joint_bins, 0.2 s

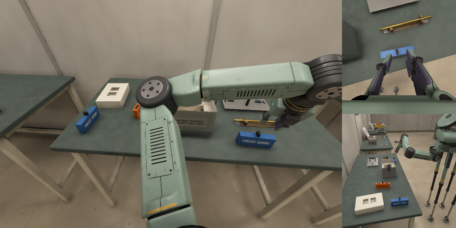R joints -37 104 69 115 95 97 -80, 709 -167 167, 46 -1 -89, 1 -100 2, 36. Torso joints 618. Base. Camera 235 31 517, 71 28 -64, 36 -93 0

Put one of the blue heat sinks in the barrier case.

137 128 142 116 132 131 110 76 128 128 128 128
